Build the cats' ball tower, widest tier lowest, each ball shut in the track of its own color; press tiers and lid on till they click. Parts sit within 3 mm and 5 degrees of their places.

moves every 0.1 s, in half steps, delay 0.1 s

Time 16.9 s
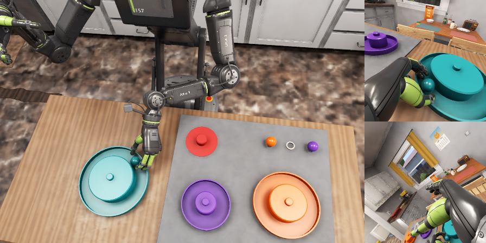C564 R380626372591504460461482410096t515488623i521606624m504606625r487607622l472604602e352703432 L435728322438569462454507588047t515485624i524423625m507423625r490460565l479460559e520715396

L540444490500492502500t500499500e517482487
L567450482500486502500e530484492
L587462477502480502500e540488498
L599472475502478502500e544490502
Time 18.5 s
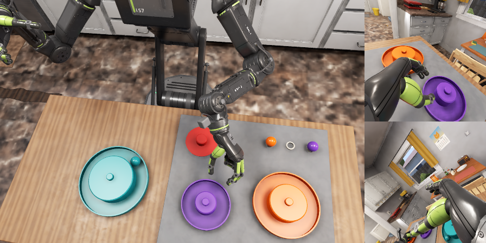C564 R380626372591504460461482410096t515488623i521606624m504606625r487607622l472604602e352703432 L511707298466568435412500547046t515484624i524423625m507423625r490460566l479461560e549703397

L599482475502478502500
L599482473500476502500
L599484473500476500500e509476489
L597490475502476500500e507474490
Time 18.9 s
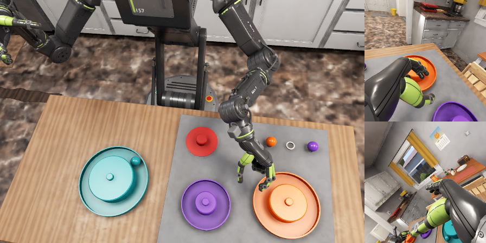C564 R381626372591504460461482410096t515488623i521606624m504606625r487607622l472604602e352703432 L532704292476568431405498531046t515484624i524423625m507423625r490460566l479461560e552699397

L593496475500478502500e503478488
L577508480500482502500
L553520487500486500500
L528518494500492500500
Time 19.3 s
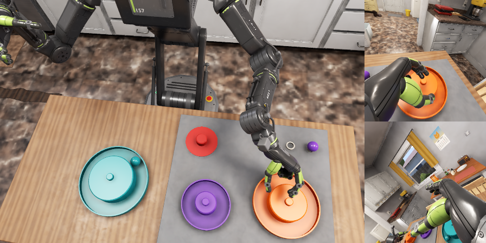C564 R381626372591504460461482410096t515488623i521606624m504606625r487607622l472604602e352703432 L551706286486569429401497517046t515484624i524423625m507423625r490460566l479461560e554695395

L510508499
hold
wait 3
L496498502
hold
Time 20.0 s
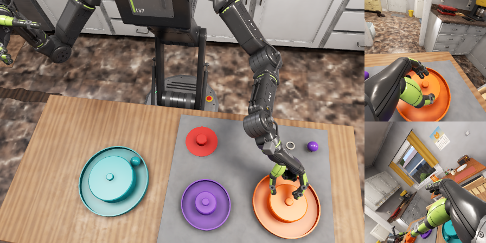C564 R381626372591504460461482410096t515488623i521606624m504606625r487607622l472604602e352703432 L553708285487569428401497515046t515484624i524423625m507423625r490460566l479461560e553695395

hold
hold
Lt500501500i500497500m500499500
Lt500513501i500483499m500490500r500501505l500500501
Lt500531497i499466493m499476497r498491529l501500515
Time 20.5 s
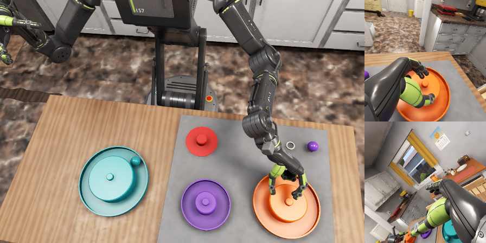C564 R381626372591504460461482410096t515488623i521606624m504606625r487607622l472604602e352703432 L553708285487569428401497515047t515484624i524422625m507423625r490460566l479461560e553695395

Lt500543487i498458486m498460489r496456547l497479540
Lt500537483i497466484m498463487r494419534l490439539
Lt499521486i498481488r498423508l490417506
Lt500509492m499486492r502459493l492439484
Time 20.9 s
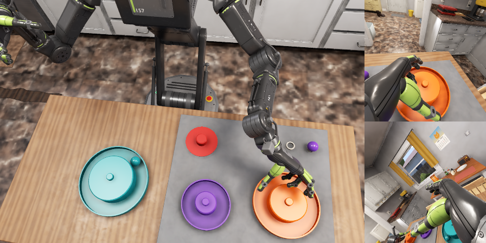C564 R381626372591504460461482410096t515488623i521606624m504606625r487607622l472604602e352703432 L553708285487569428401497515096t515527615i522378613m505384616r486417615l475438602e553695395

Lt501503496r503483491l499473480
Lr501493495l501492491
L504504498t500496504i500505504m500504503r500500502l503501501
L511514489m500505504r500503504
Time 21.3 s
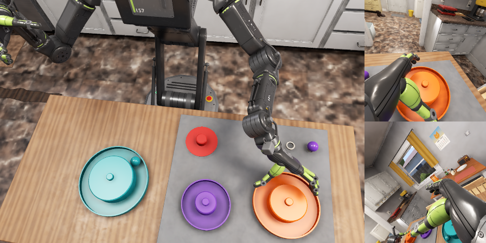C564 R381626372591504460461482410096t515488623i521606624m504606625r487607622l472604602e352703432 L553708285487569428401497515096t515536606i521371607m504370609r488371605l469376584e553695395

L517528483t500496504
L521542479498498498500t500499500i500499500m500501500
L517550483t500495503i500501501m500501501
L508548494t500499500i500499499m500499500
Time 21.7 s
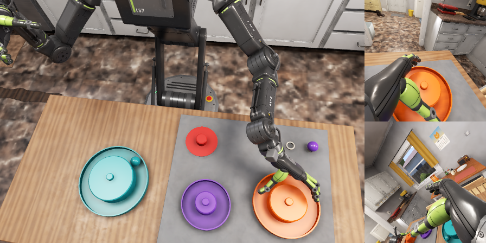C564 R381626372591504460461482410096t515488623i521606624m504606625r487607622l472604602e352703432 L557714281488569428401498514096t515532611i521375611m504375612r488374609l471379588e551696393

L502542502t500496502i500502501m500502501
L498534504t500502499i500500501m500500501
L498524504t500499501i500501501m500501501
L500510502t500495504i500503502m500502501
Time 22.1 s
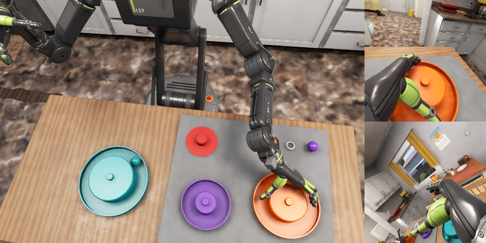C564 R381626372591504460461482410096t515488623i521606624m504606625r487607622l472604602e352703432 L557724280488568428401498514096t515529612i521375611m504376613r488374609l471379588e549698394

L500500502t500502499i500501500m500500499
Lt500503498i500499500m500499499
hold
Lt500497502i500504503m500504503r500506504l501503503
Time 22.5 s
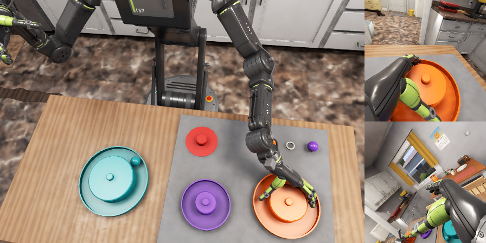C564 R381626372591504460461482410096t515488623i521606624m504606625r487607622l472604602e352703432 L557726280488568428401498514096t515530612i521376612m504376613r488374609l471379588e548699394

Li500506505m500504504
Lm500504504r500506504
Lt500498502i500505504m500504504r500505504l500502502
Lt500498501i500507504m500505503r500504503l500503503
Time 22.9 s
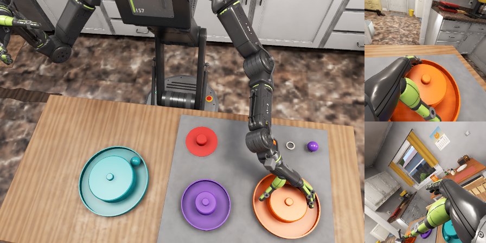C564 R381626372591504460461482410096t515488623i521606624m504606625r487607622l472604602e352703432 L557726280488568428401498514096t515527614i521381616m504379617r488380613l471382591e548699394

Lt500498501i500507504m500506503r500505503
Lt500497502i500501501m500506504r500506503l500503503
Lt500496502m500505503r500505503l500503503
Lt500496502m500505503r500504503l500504503
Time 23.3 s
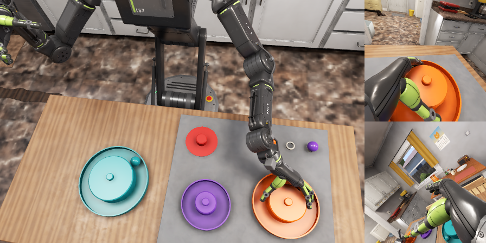C564 R381626372591504460461482410096t515488623i521606624m504606625r487607622l472604602e352703432 L558725280489568428401498514096t515524616i521385620m504386621r488386617l471385594e548699394

Lt500496502m500501500r500504503l501505504
Lt500497503r500505502l500505503
Lt500497502r500506501l500505504
Lt500495503r500501500l500504503
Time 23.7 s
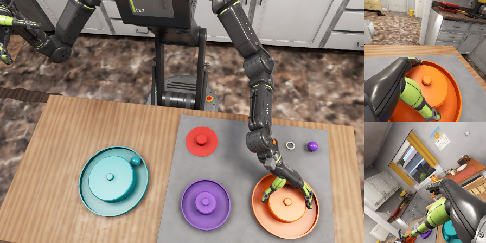C564 R381626372591504460461482410096t515488623i521606624m504606625r487607622l472604602e352703432 L558726280489568428401498514096t515519619i521384619m504388622r488391621l472391599e548699394

Lt500489503i500509503m500503500l500504503
Lt501468505i500519506m500509501r500503501
Lt501448502i499528507m500515503r500508502l500501501
Lt502445499i499530506m500518502r500510503
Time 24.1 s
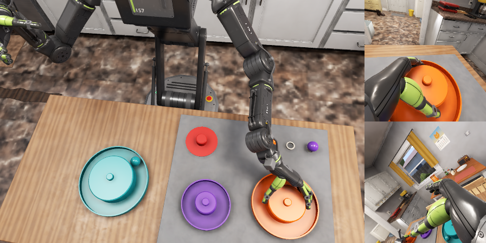C564 R381626372591504460461482410096t515488623i521606624m504606625r487607622l472604602e352703432 L557725280488568428401498514096t515512622i521389621m504389622r488391620l472396602e548699394

Li499531506m500519502r500511503
hold
Lr501512503
hold
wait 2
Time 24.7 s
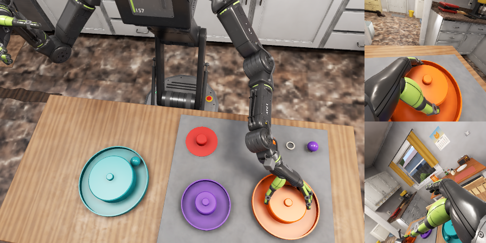C564 R381626372591504460461482410096t515488623i521606624m504606625r487607622l472604602e352703432 L557725280489568428401499514096t516510623i522388620m504389622r487391621l472397603e548699394

L500486502
L500466502t499450497m500520502r501513503
L490436505500502502500e512478493
L474414507500506500500e514474491
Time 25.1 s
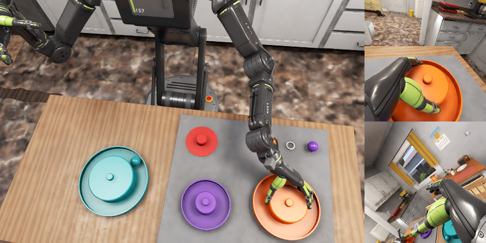C564 R381626372591504460461482410096t515488623i521606624m504606625r487607622l472604602e352703432 L557723280489568428401498514096t517510623i521386620m504388622r487391621l472397603e549698394

L451412511500510500500e505480490
L427426514500512500500t497450497e493490490
L407450517500516500500e485500491
L397472518500518500500e482508493
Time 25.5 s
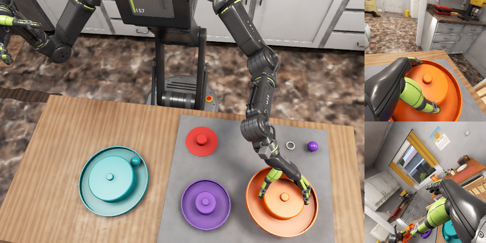C564 R381626372592504460461482410096t515488623i521606624m504606625r487607622l472604602e352703432 L548706282484568429402498520096t517509623i521386619m503387622r487390621l472397603e550694392

L395488518500518500500t496451497m501522502r502514503e478512493
L395492520498520500500
L395496520498520500500
L395496520500518500500
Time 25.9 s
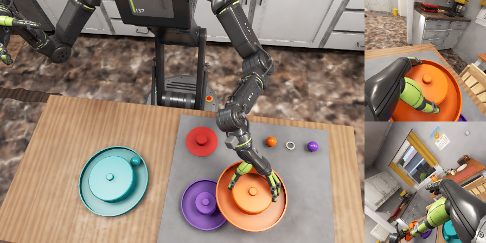C564 R381626372592504460461482410096t515488623i521606624m504606625r487607622l472604602e352703432 L525703286475568431406498533096t516509623i521386619m504387622r487390620l472397603e546697391

L393496520500518500500t496451498i499535507m502523503e463508486
L393496520500520500500e463506486
L395496520500520500500e459506486
L397496518500518500500e455506486
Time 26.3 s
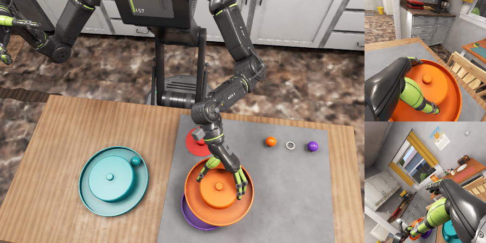C564 R380626372591504460461482410096t515488623i521606624m504606625r487607622l472604602e352703432 L502703290466568435411498546096t514510623i521386620m504387622r487390620l472397603e539699389

L397496518500518500500e453504487
L395498520500520500500e451504487
L395496520498520500500t498452498e449502489
L395496520498520500500e447500489
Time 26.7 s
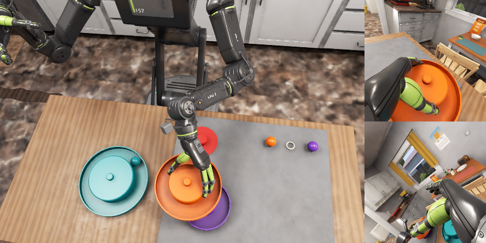C564 R380626372591504460461482410096t515488623i521606624m504606625r487607622l472604602e352703432 L479703294457568441418498557096t514510623i521386620m504387622r487390620l472397603e529700386

L397496520500520500500e445498489
L397498520500518500500e443496489
L397496520500518500500e441492489
L397496520500518500500e439492491
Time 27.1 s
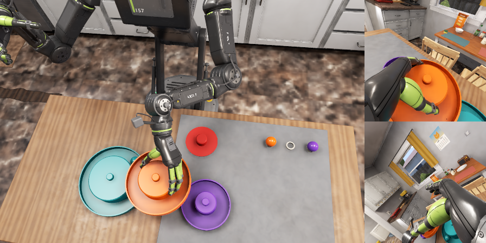C564 R380626372591504460461482410096t515488623i521606624m504606625r487607622l472604602e352703432 L455703298449568447427499569096t514510623i521386620m504387622r487390620l472397603e517700384

L399498520500518500500t499452499m500523503r502515503e440490493
L399498520498518500500e438488497
L403502517498518502500e440488499
L405508517500518502500t500453499e440488501
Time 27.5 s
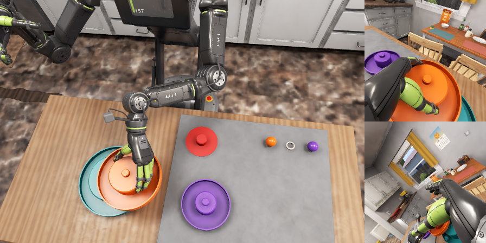C564 R380626372591504460461482410096t515488623i521606624m504606625r487607622l472604602e352703432 L432703302443568454437499578096t514510623i521386620m504387622r487390620l472397603e504698383

L423518516500514500500e450492505
L449524513500510500500
L474522507500506500500
L494512504
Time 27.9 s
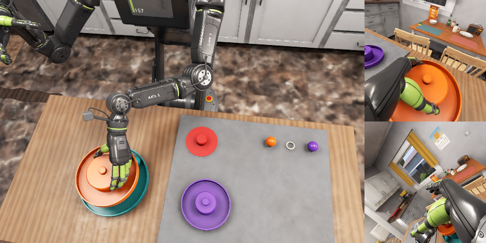C564 R380626372591504460461482410096t515488623i521606624m504606625r487607622l472604602e352703432 L415707306438568461446499584096t514510623i521387620m504388622r487390620l472397603e494697384

hold
hold
hold
hold
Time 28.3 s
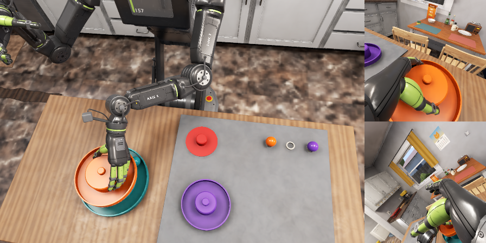C564 R380626372591504460461482410096t515488623i521606624m504606625r487607622l472604602e352703432 L414708306438568462447499585096t514510623i521387620m504388622r487390620l472397603e493697384

hold
L504496502
L506496502
hold
Lt500454499r502516504
hold
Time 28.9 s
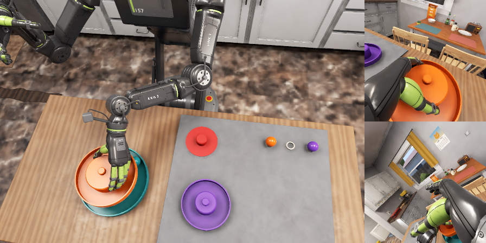C564 R380626372591504460461482410096t515488623i521606624m504606625r487607622l472604602e352703432 L414708306438568461447499585096t514510623i521387620m504388622r487390620l472397603e494697384

L502498502
L504504502
L504512504502500500500
L506516504
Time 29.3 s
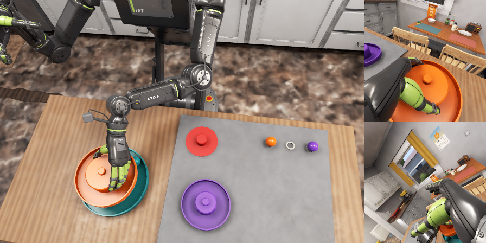C564 R380626372591504460461482410096t515488623i521606624m504606625r487607622l472604602e352703432 L414709306438568462447499585096t516511623i521387620m504388623r488391621l472397603e494698384

L504514504
L504512502
L502512502t498454499i499535506m501523502r502517504
L502512502
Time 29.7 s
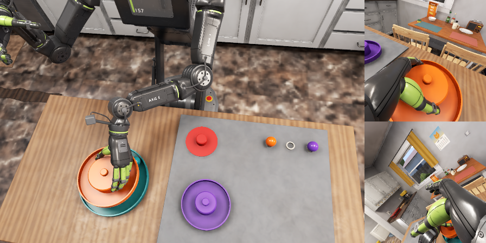C564 R380626372591504460461482410096t515488623i521606624m504606625r487607622l472604602e352703432 L414713306438569462447498585096t516511623i521387620m504388623r487391621l472397603e494699385

L502512502
hold
hold
hold
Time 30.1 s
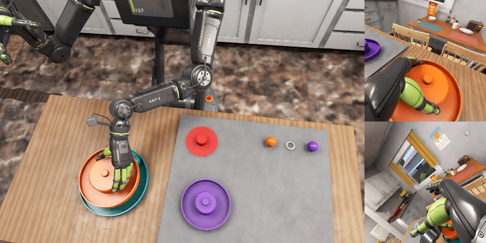C564 R380626372591504460461482410096t515488623i521606624m504606625r487607622l472604602e352703432 L414715306438569462447498585096t516511623i521387620m504388623r488391621l472397603e494700386

L502510502
L502520502
L504530502
L502538502
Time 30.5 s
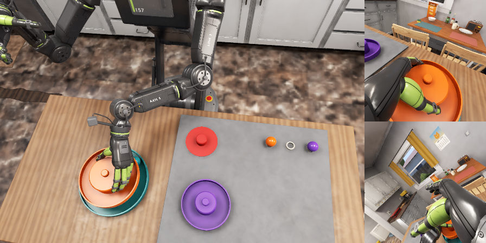C564 R380626372592504460461482410096t515488623i521606624m504606625r487607622l472604602e352703432 L414715306437568462447499585096t518511623i522387620m505388622r488391621l472397603e494701386

L502546502t499445497i498531507m499517502r499510502
L502552500
L502552500
L502550498
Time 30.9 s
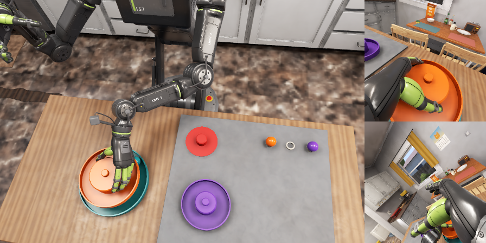C564 R381626373592504460461482410096t515488623i521606624m504606625r487607622l472604602e352703432 L415716307436567461448500585096t523509623i524385619m506387622r489390620l472397603e494702387

L502540496t496448496r499510503
L502528496
L502514496e496494496
L502502496
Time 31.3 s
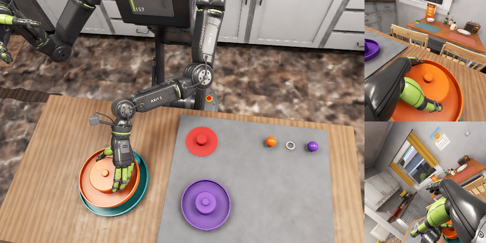C564 R380626373591504460461482410096t515488623i521606624m504606625r487607622l472604602e352703432 L415716307437568462448500585096t522508624i523385619m505387622r488390620l472397603e494702387

L502492498
L502486498
L504484500
hold
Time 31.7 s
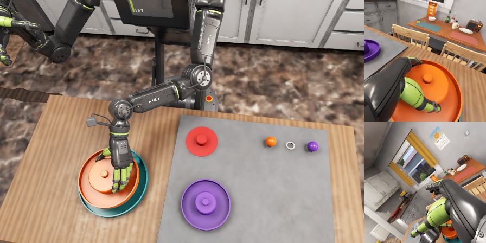C564 R380627371591504460461483410096t515488623i521606624m504606625r487607622l472604602e352703432 L414715306438569462447499585096t519507624i521385619m503387622r486390620l472397603e494700385

hold
Lt501449496
hold
hold
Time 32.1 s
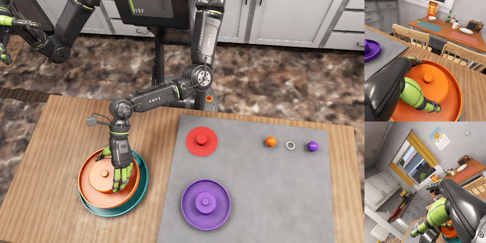C564 R380626372591504460461482410096t515488623i521606624m504606625r487607622l472604602e352703432 L415714306438569462447498584096t519507624i521385619m503386622r486390621l472397603e494700385

hold
hold
hold
hold
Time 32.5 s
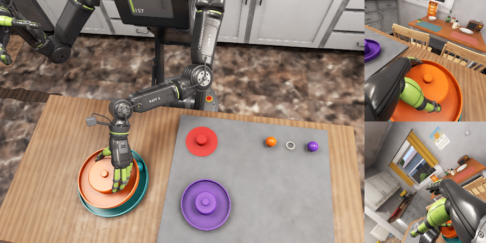C564 R380626372591504460461482410096t515488623i521606624m504606625r487607622l472604602e352703432 L414714306438569462447498585096t520508624i521385619m503386622r486390621l472397603e494700385

hold
hold
hold
hold
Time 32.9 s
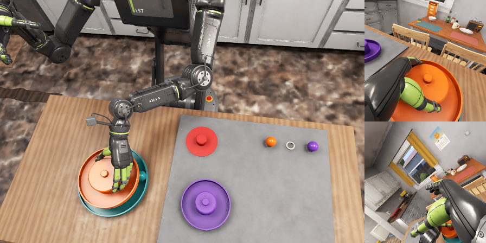C564 R380626372591504460461482410096t515488623i521606624m504606625r487607622l472604602e352703432 L414714306438569462447498585096t520508624i521385619m503386622r486390621l472397603e494700385

hold
hold
hold
hold
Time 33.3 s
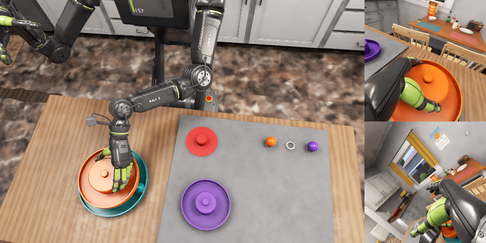C564 R380626372591504460461482410096t515488623i521606624m504606625r487607622l472604602e352703432 L414714306438569462447498585096t520508624i521385619m503386622r486390621l472397603e494700385

hold
hold
hold
hold
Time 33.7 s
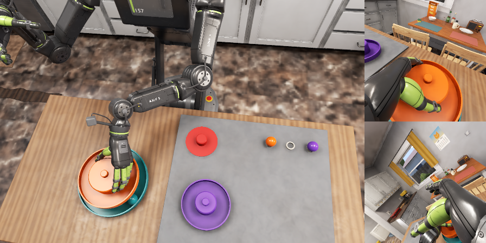C564 R380626372591504460461482410096t515488623i521606624m504606625r487607622l472604602e352703432 L414714306438569462447498585096t520508624i521385619m503386622r486390621l472397603e494700385

hold
hold
hold
hold
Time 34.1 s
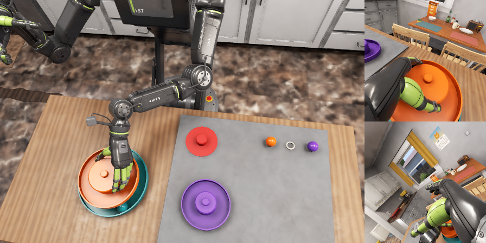C564 R380626372591504460461482410096t515488623i521606624m504606625r487607622l472604602e352703432 L414714306438569462447498585096t520508624i521385619m503386622r486390621l472397603e494700385

Lt501448496i501534508r501510502
hold
hold
Lr501508502
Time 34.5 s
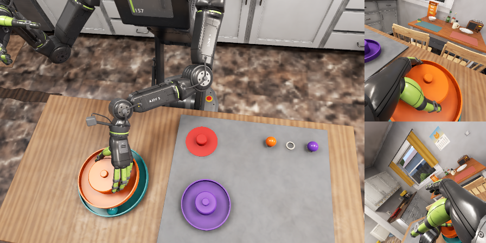C564 R380626372591504460461482410096t515488623i521606624m504606625r487607622l472604602e352703432 L414714306438569462447498585096t520508624i521385619m503387622r486390620l472397603e494700385

hold
hold
hold
hold
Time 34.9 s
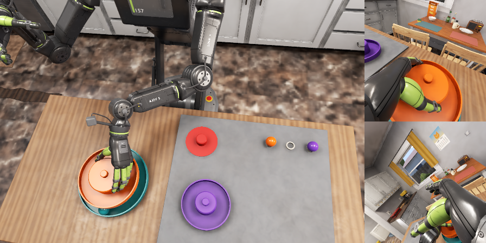C564 R380626372591504460461482410096t515488623i521606624m504606625r487607622l472604602e352703432 L414714306438569462447498585096t520508624i521385619m503386622r486390620l472397603e494700385

hold
hold
L502504504
L502512504
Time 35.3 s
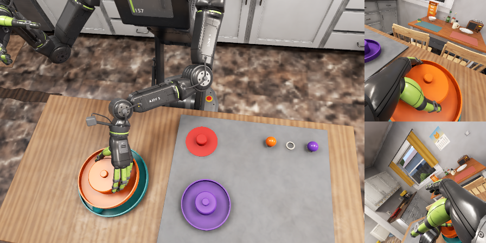C564 R380626372591504460461482410096t515488623i521606624m504606625r487607622l472604602e352703432 L414714306438569462447498585096t520508624i521385619m503386622r486390620l472397603e494700385

L502510502
hold
L504502500
hold
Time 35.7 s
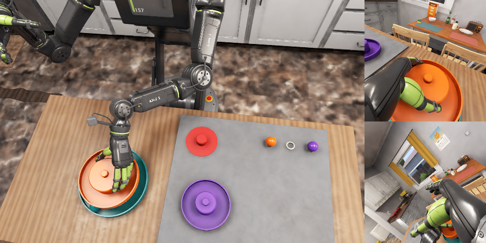C564 R380626372591504460461482410096t515488623i521606624m504606625r487607622l472604602e352703432 L414716306438568461446499584096t520508624i522384619m504386622r487390620l472397603e494701386

hold
hold
hold
hold
